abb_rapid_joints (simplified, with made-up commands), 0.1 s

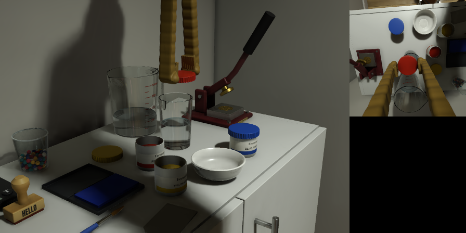R joints -22 31 89 0 60 -26, 854 343 167, 1 0 -100, -75 66 -1, 60. Camera 30 462 353, 94 -12 -33, -13 -99 -1
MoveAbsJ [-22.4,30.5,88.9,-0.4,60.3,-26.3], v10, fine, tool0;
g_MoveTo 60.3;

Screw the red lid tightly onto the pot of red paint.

MoveAbsJ [-23.0,30.4,89.1,-0.3,60.4,-33.1], v100, fine, tool0;
g_MoveTo 47.4;
